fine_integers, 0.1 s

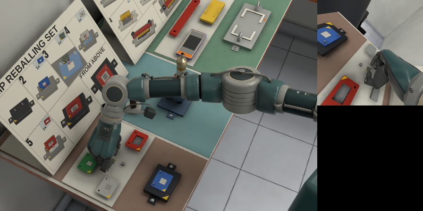R 572 218 788, 0 0 -100, -40 92 0, 12, tips 17 28 106, 18 66 107, 6 44 74, -10 40 66, -22 39 60. Base. Camera 55 549 1900, 41 -41 -82, -71 -70 0
57172,21783,78774,-6439,30700,-14,1151,1714,2822,10628,1762,6558,10735,610,4389,7438,-990,4025,6640,-2164,3856,5985,0,0,0

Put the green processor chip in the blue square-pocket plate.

57263,21746,77712,-6438,30678,-23,1166,1716,2815,10629,1758,6550,10734,607,4408,7450,-992,4030,6656,-2142,3851,5980,12,12,0
